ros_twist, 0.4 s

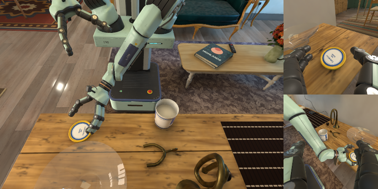R 485 -162 355, 57 64 -52, 70 -70 -10, 152, tips 0 -92 177, 15 90 178, -15 90 178. L 694 -223 67, 75 -52 -41, -60 -79 -11, 123, tips 0 74 177, 15 -72 178, -15 -72 178. Camera 994 43 653, -62 1 -79, -1 100 2

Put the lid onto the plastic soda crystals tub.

right_twist: {linear: {x: 0.000, y: 0.000, z: 0.000}, angular: {x: 0.00, y: 0.00, z: 0.00}}
right_gripper: {position: 0.152}
right_thumb: {thumb_x: 0.000, thumb_y: 0.000, thumb_z: 0.000}
right_index: {index_x: 0.000, index_y: 0.000, index_z: 0.000}
right_middle: {middle_x: 0.000, middle_y: 0.000, middle_z: 0.000}
left_twist: {linear: {x: 0.005, y: -0.007, z: -0.011}, angular: {x: 0.00, y: 0.00, z: 0.00}}
left_gripper: {position: 0.124}
left_thumb: {thumb_x: 0.000, thumb_y: 0.000, thumb_z: 0.000}
left_index: {index_x: 0.000, index_y: 0.000, index_z: 0.000}
left_middle: {middle_x: 0.000, middle_y: 0.000, middle_z: 0.000}
